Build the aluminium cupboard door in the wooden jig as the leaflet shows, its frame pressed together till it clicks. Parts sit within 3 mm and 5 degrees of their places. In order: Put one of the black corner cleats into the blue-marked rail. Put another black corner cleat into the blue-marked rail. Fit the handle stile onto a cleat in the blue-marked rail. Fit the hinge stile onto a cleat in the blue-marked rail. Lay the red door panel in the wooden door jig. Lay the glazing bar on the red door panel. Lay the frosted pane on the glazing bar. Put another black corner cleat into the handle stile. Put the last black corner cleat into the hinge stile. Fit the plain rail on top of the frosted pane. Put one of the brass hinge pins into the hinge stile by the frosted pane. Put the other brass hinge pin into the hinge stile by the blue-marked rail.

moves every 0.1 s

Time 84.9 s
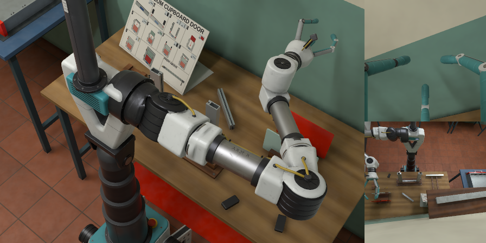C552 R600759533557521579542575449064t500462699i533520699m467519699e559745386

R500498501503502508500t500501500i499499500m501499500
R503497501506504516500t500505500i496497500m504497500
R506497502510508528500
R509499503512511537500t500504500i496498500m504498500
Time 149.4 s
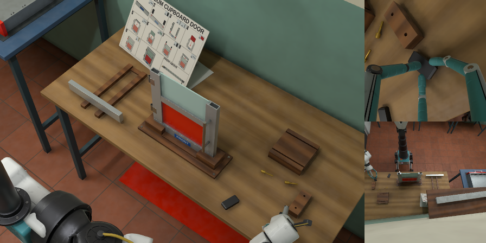C552 R577886434518584550471554421022t500485700i519504702m483503701e539765332

R498481500
R498472500
R497465500500502501500
R492453503504513507500
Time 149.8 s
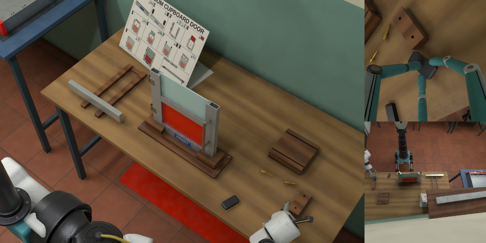C552 R577879434519584550471554421022t500485700i519504702m483503701e539760330

R486444507508526513500
R477440513512537519500
R471438519514543521500
R465440525516544523500
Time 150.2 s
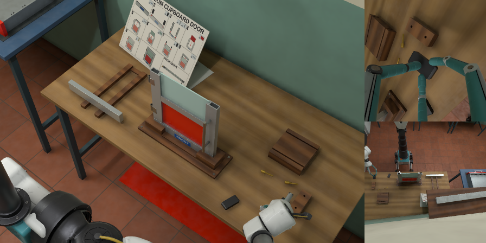C552 R572862438522582553440554441022t500485700i519504702m483503701e538757322

R461440528517544524500
R459441531518544525500
R457441533519544525500
R455442536519543526500e503503513
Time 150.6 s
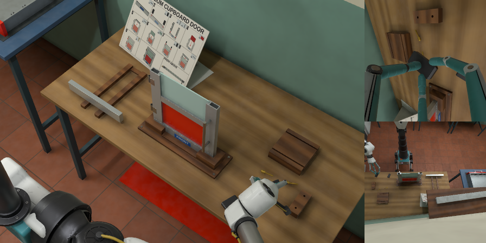C552 R563846446527579556412544480022t500485700i519504702m483503701e537757321

R454442538520543526500e505502521
R454443539521542526500
R453444540522541527500
R454445541522540527500
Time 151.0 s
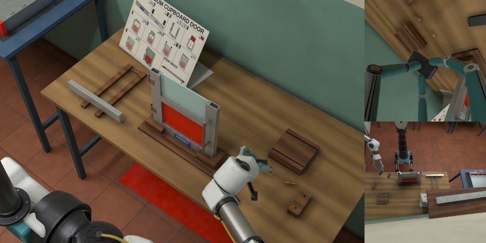C552 R550829458532574559406518529022t500485700i519504702m483503701e539759328

R454446542523540528500
R455447542523539528500
R456449543524539529500
R458451543525538529500
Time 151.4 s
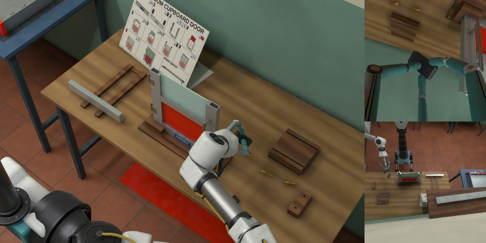C552 R537812472537569562427481565022t500485700i519504702m483503701e541763344

R460454543526538529500e493517561
R462458542526537529500
R464463542527536530500
R467471540528535530500
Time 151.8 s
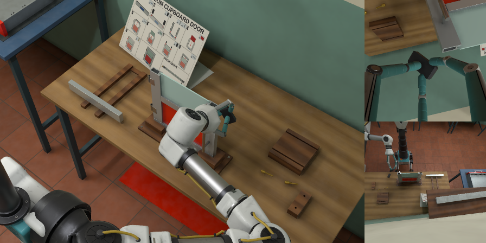C552 R526798485543564564467445577022t500485700i519504702m483503701e538769364

R472479537528534530500
R478490530526530527500e477532538
R484501523523526524500e479532525
R489508514518519518500
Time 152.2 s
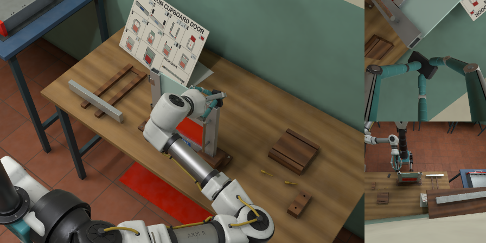C552 R518792498548558566517420558022t500485700i519504702m483503701e532778378

R493511508513513513500
R496509504508508507500
hold
hold
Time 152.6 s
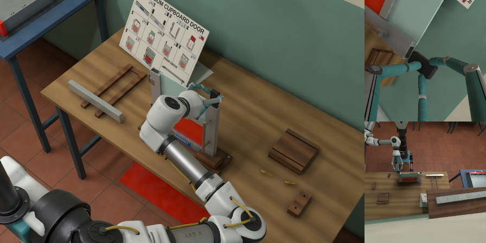C552 R517795500549555567532417545022t500485700i519504702m483503701e528784380

hold
hold
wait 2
R498501500501499499500
R498503500502499499500
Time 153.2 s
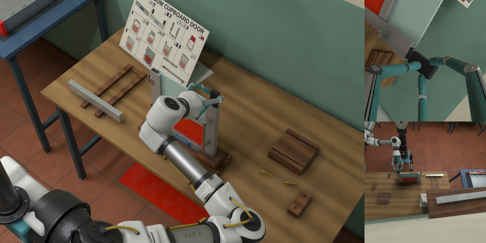C552 R517795500549555567533416544022t500485700i519504702m483503701e528785380

R498505500502499499500
R499505500
R499506500
R499509500
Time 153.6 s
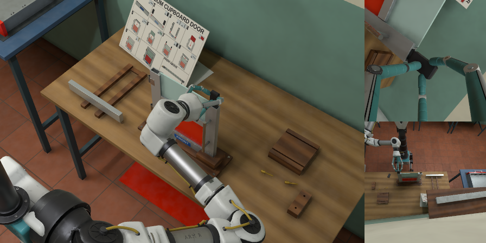C552 R517797501549553569531415543022t500485700i519504702m483503701e528786379

R498512500
R498515499
R498516500
R498516500
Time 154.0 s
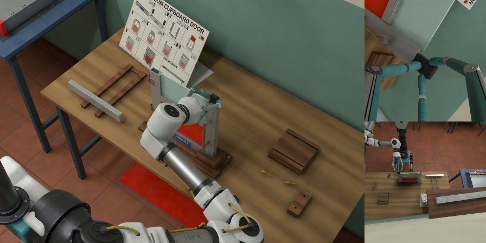C552 R517801501549553569531415543022t500485700i519504702m483503701e527788377

R499515500e501504493
R498512500
R499508499
hold
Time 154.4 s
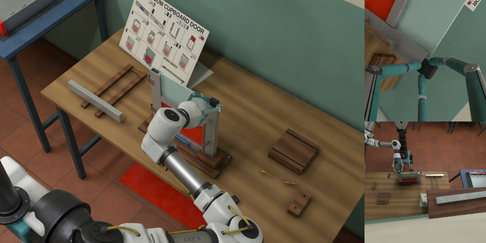C552 R517806501549553569531415543022t500485700i519504702m483503701e527790376

hold
R498500500
hold
hold
Rt500484500i515509500m483510500
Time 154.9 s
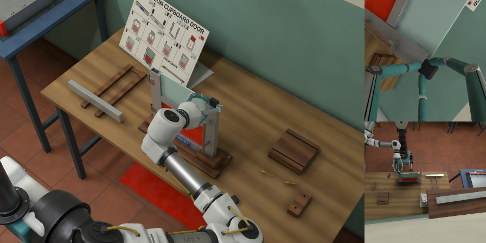C552 R517806500549553569531415543023t500484700i519505702m483503701e527790376

Ri518510499m483510499
Ri518509499m483509499
Ri507505499m492506499
Ri495501499m503502500
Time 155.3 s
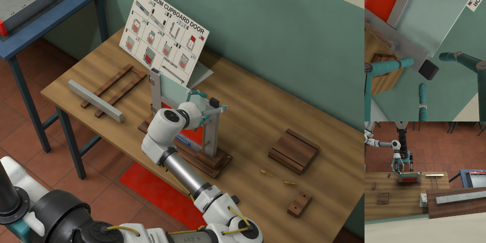C552 R517807500549553569531415543059t500469700i536515701m465515700e527790376

Ri492500499m506501500
Ri493500499m507500500
hold
Ri498500500
hold
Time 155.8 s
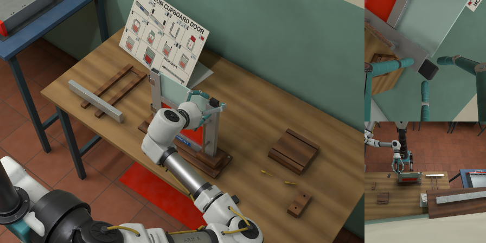C552 R517807501549553569531415543050t500469700i527515700m473515700e527790376

hold
R497497498t500502499i498499499m503499499
R495495495t500510498i488493497m513493497
R492491490t500502500i498499500m502499500
R488487483t500507499i490495498m510494498
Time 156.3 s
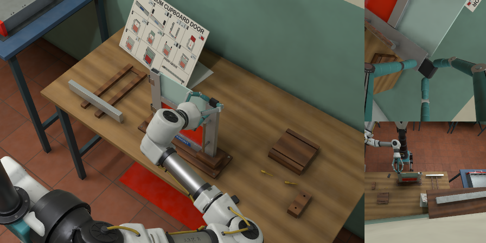C552 R516805499549553569531415543037t500474699i521512699m479512699e527790376

R482481475t500496501i504503501m495503501
R478475469499499498500
R482472470490492490500e511479498
R490471474480485480500e518463501
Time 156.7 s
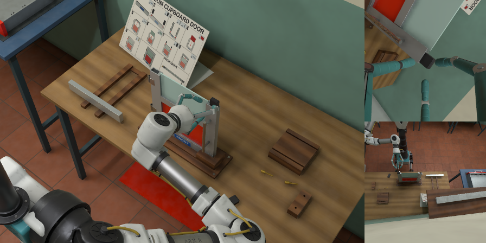C552 R511799492549553569529415545043t500472699i524514699m476514699e528789375

R504477484472478473500
R515484492467474469500
R523493497466472469500
R527500498465471470500
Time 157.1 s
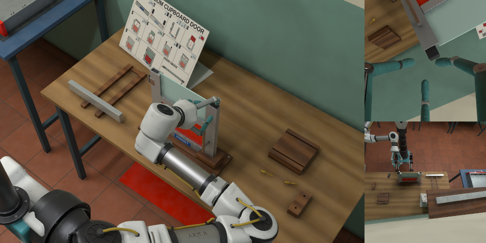C552 R515794487549561562485436575044t500471699i524514699m475514699e534774375

R527508496465469471500
R527514493465468471500e513463485
R525521489466467473500e512468481
R523528485466467474500
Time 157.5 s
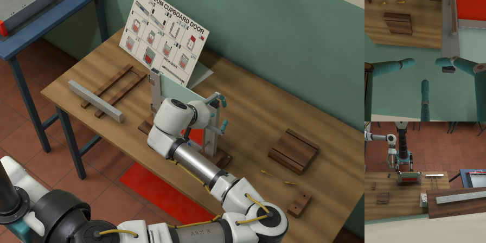C552 R523800484549568554445476580044t500471699i524514699m475514699e538763372

R520537480466466475500
R516545476466465476500
R512554471466463477500
R508561467466463478500
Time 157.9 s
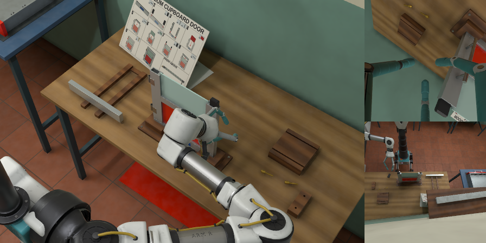C552 R528814476548575546418519555044t500471699i524514699m475514699e540758366

R505568464468463480500e503501481
R502572463469465481500
R499575463471467484500
R497577464473468486500
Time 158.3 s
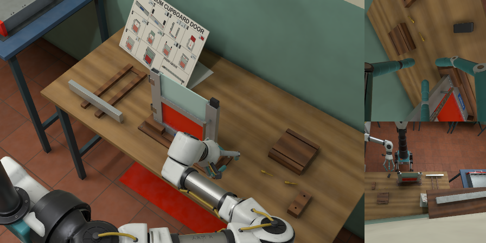C552 R529837465547580538412546511044t500471699i524514699m475514699e541760362

R496579466475469487500
R496579469477471489500e496517501
R497572475479474490500
R498563481482477492500
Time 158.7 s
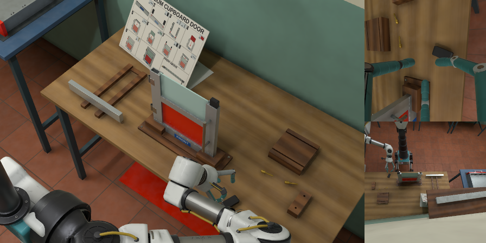C552 R528861455546583531420554473044t500471699i524514699m475514699e540765362

R500548489486482494500
R501534494490487496500
R501520498494492498500
hold
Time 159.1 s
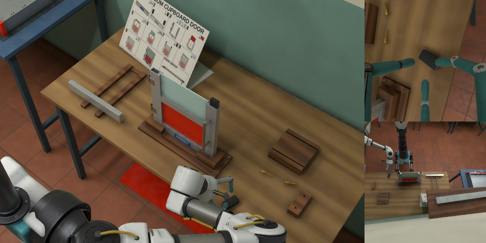C552 R528872453545585529428553456044t500471699i524514699m475514699e538768364

hold
hold
hold
R502508501
R506518502499499499500
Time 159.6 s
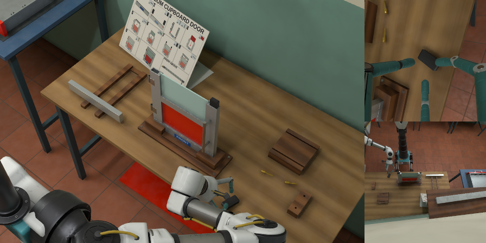C552 R529873453545585528428553455044t500471699i524514699m475514699e538768365

R509526504
R510528505
R508526505
R506521504
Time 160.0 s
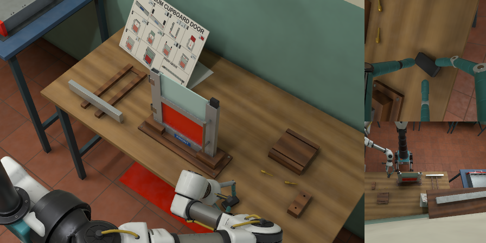C552 R532882455545585528429553454044t500471699i524514699m475514699e537772367

R504516503
R503511503
hold
hold
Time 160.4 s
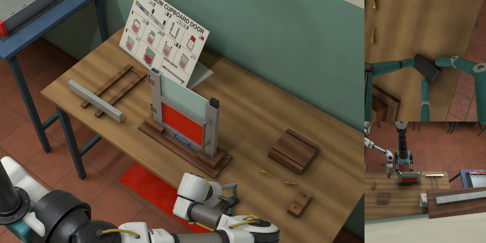C552 R533886455545585528429553454044t500471699i524514699m475514699e536775368

hold
hold
Rt500513500i489494500m511494500
Ri481489498m520489498
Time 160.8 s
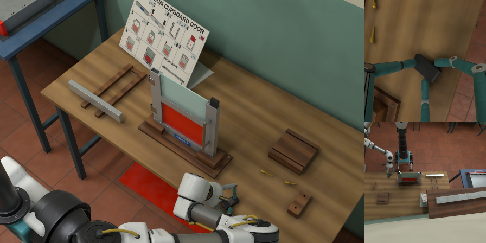C552 R533886456545585528429553454039t500474699i522513699m477513700e536775368

Ri481489497m520489497
Ri478489495m523489494
Ri477494494m523493493
Rm523496494
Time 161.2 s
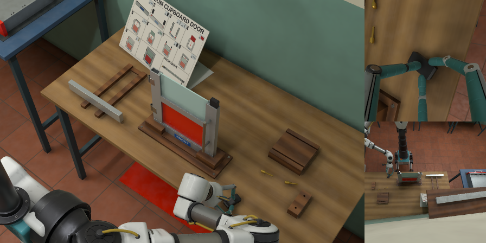C552 R533886456545585528429553454022t500484699i518503701m482503701e536775368

Ri477498494
hold
hold
R499496500
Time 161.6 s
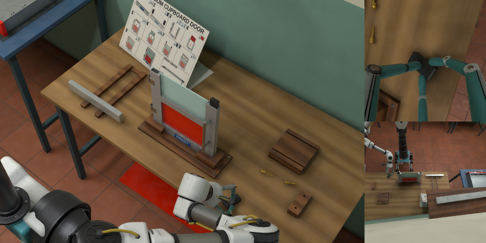C552 R533886456545585528429553454022t500484699i518504701m482504701e536775368

R499492500
R499486500
R499480500e505488496
R499473499e506483495
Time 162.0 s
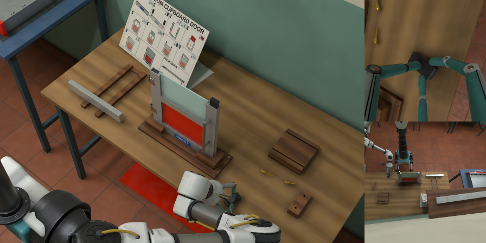C552 R533884456545585528429553454022t500484699i518504701m482504701e536773367

R498464500502502501500
R495452502510513504500
R492439506519525508500
R488431510526535512500
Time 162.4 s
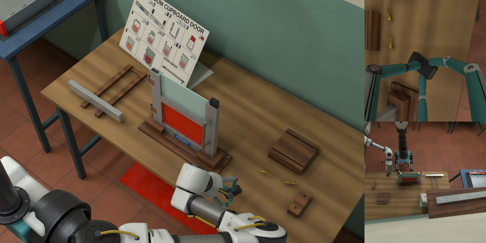C552 R532868457545583531421554471022t500484699i518504701m482504701e538768363

R485426516530539514500e504495484
R481426520531540515500e502497493
R478427523532540516500e501499500
R476429526532539518500e499502506
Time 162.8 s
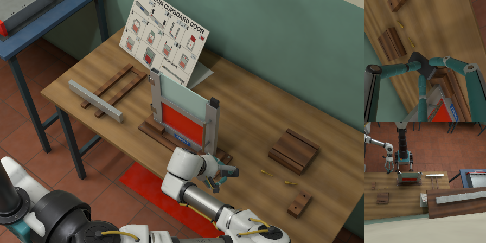C552 R527846463548579539412541524022t500484699i518504701m482504701e539767360

R474431528533539519500e497505512
R473434530533538520500e495508518
R471437532534538521500e492510525
R469440534534537522500
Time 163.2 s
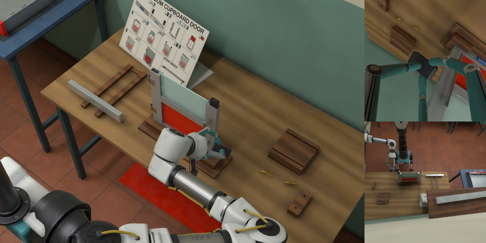C552 R520825474549574547426507567022t500484699i518504701m482504701e538769366

R468443535534536523500
R466445537534535524500
R465448539534534525500
R463451541534533527500
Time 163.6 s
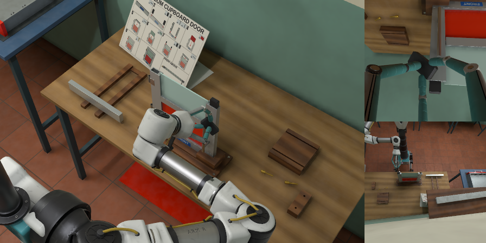C552 R510809486550568554458465584022t500484699i518504701m482504701e533774378

R461454544535533527500e469523548
R458456546535532528500e463524551
R456459549535531529500e457523554
R452463553534529529500e450523555
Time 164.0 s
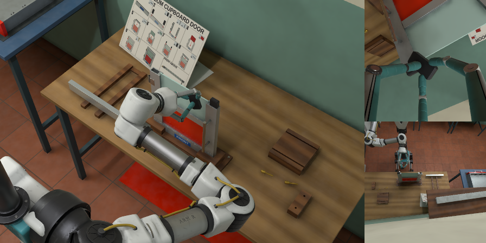C552 R500797499551562560496432573022t500484699i518504701m482504701e523782395

R450467557532527528500e445519556
R447473561525521523500e442511556
R445480563518514516500e442500554
R443489564e444492550
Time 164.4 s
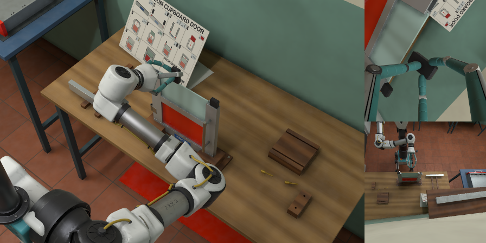C552 R483787521551556565533418546022t500484699i518504701m482504701e505786414

R444499563506503504500e445488545
R451512554e453492534
R460522543
R474525528
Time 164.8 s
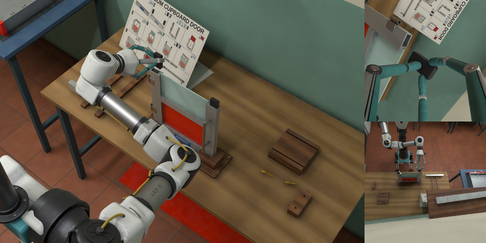C552 R469791538552555565536417543022t500484699i518504701m482504701e490783427

R485523515
R493516506
hold
hold
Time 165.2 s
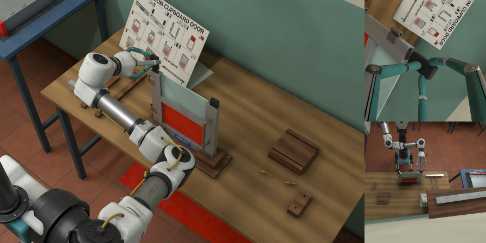C552 R467796541551555566535417542022t500484699i518504701m482504701e486785428

hold
hold
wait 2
R499502499501499498500
R498506498501498497500
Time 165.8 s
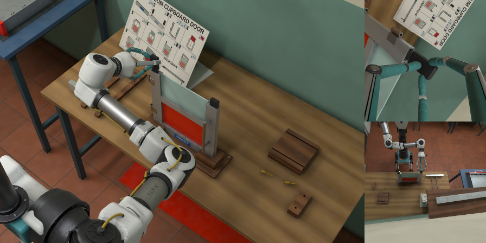C552 R467796541551555566535417542022t500484699i518504701m482504701e486785427

R499509498501498497500
R499511498501498498500
R499512499
R499515499
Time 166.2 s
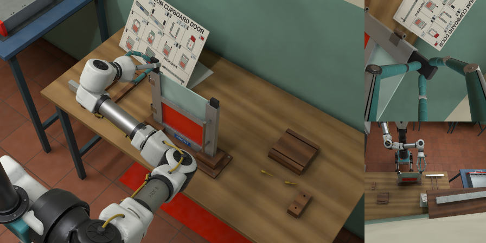C552 R467799540551553568532415542022t500484699i518504701m482504701e487787426

R498517499
R498518499e501505497
R498515500
R499512500
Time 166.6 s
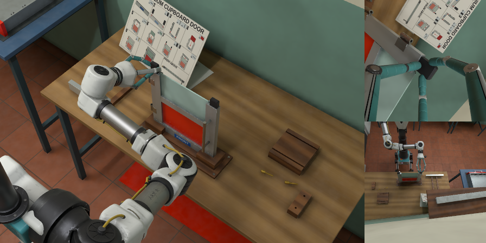C552 R467805540551553568532415542022t500484699i518504701m482504701e487789424

R499507500
hold
hold
hold
hold
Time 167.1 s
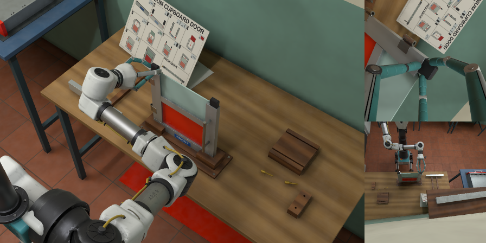C552 R467806540551553568532415542023t500484699i518504701m482504701e487790424

Rt500484500i515509500m485509500
Ri518510499m482510499
Rt500488500i518509499m482509499
Ri507505499m493505499
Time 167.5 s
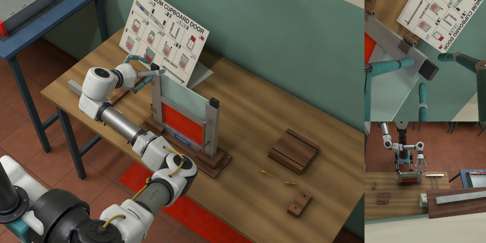C552 R467807540551553568532415542057t500469699i534514701m466513700e487790424

Ri496501499m504502499
Ri492500499m508501499
Ri493500500
hold
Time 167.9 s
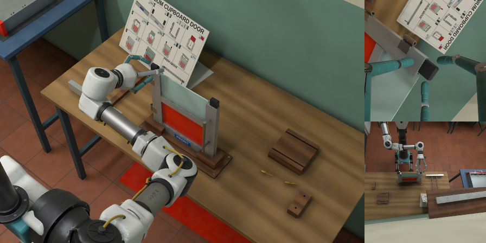C552 R467807540551553568532415542051t500469699i528515700m472516699e487790424

Rm502500500
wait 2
R497498498t500494500i505503499m495503500
R495496495t500489500i510506499m490506500
R491492489t500487500i511507500m488507500
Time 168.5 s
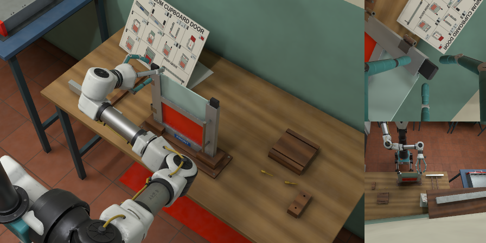C552 R467806540551553568532415542061t500463699i532518699m468518699e487790424

R487487483
R481481476
R476476470498499498500
R476472471491491494500e504487505
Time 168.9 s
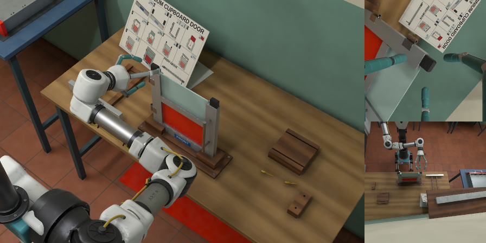C552 R461801533551553568531415543078t500455699i539523700m461523699e487790424

R478472477482481488500e512474508
R485476488475472483500
R490482498472467481500
R492489505472464481500
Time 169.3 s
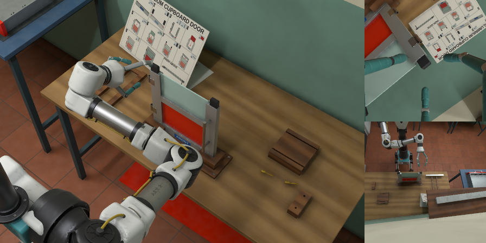C552 R456795529543561567507424564078t500455699i539523700m461523699e491782426

R492495508473462481500
R490501508475460482500
R488506506476459483500
R486511504478458484500e515471500
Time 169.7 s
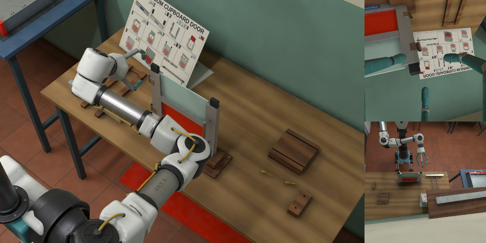C552 R453796531527574562459450577078t500455699i539523700m461523699e496771427

R483516501480457484500e513473500
R480523498482455485500
R477529494484454486500
R473535490486453487500
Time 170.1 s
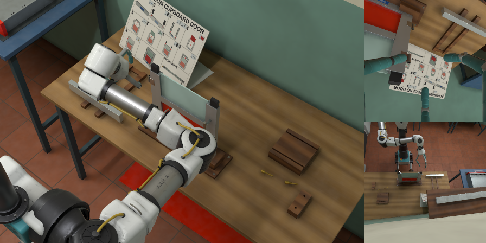C552 R447803531514581556425471560078t500455699i539523700m461523699e500764427

R470541487487453487500
R467548483489452488500
R466553481491453489500
R467554480493457492500
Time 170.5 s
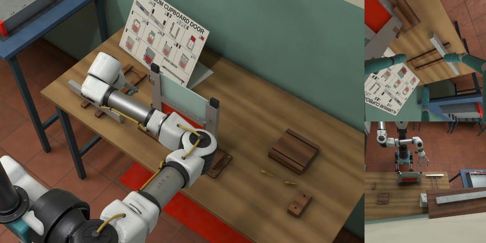C552 R436817526498588548402488518078t500455699i539523700m461523699e501765426

R471549482495462494500
R477539485497471496500
R483529489498480497500
R490517493499488498500
